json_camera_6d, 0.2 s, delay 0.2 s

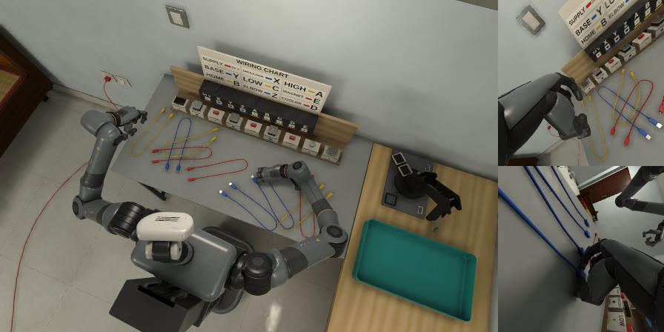R 70 37 1372, -29 -14 95, -93 26 -25, 3, tips 17 32 107, 25 58 108, 6 44 73, -13 41 65. L -449 -161 1146, 0 34 94, -41 86 -31, 16, tips 18 -24 107, 26 -69 108, 6 -44 75, -13 -40 67. Base. Camera 2108, 0 -34 -94
{"right": {"position": [0.070, 0.037, 1.372], "rotation": [0.207, 0.957, 0.204, -0.934, 0.256, -0.249], "gripper": 0.003, "thumb": [0.017, 0.032, 0.107], "index": [0.025, 0.058, 0.108], "middle": [0.006, 0.044, 0.073], "ring": [-0.013, 0.041, 0.065]}, "left": {"position": [-0.449, -0.161, 1.146], "rotation": [0.914, 0.380, -0.140, -0.405, 0.861, -0.307], "gripper": 0.016, "thumb": [0.018, -0.024, 0.107], "index": [0.026, -0.069, 0.108], "middle": [0.006, -0.044, 0.075], "ring": [-0.013, -0.040, 0.067]}, "base": [0.000, 0.000, 0.000]}

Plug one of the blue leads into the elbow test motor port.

{"right": {"position": [0.070, 0.015, 1.329], "rotation": [0.160, 0.965, 0.208, -0.951, 0.207, -0.231], "gripper": 0.000, "thumb": [0.018, 0.039, 0.105], "index": [0.024, 0.050, 0.105], "middle": [0.006, 0.044, 0.070], "ring": [-0.013, 0.041, 0.060]}, "left": {"position": [-0.449, -0.161, 1.146], "rotation": [0.914, 0.380, -0.140, -0.405, 0.861, -0.307], "gripper": 0.016, "thumb": [0.017, -0.024, 0.108], "index": [0.026, -0.069, 0.109], "middle": [0.006, -0.044, 0.075], "ring": [-0.013, -0.040, 0.067]}, "base": [0.000, 0.000, 0.000]}
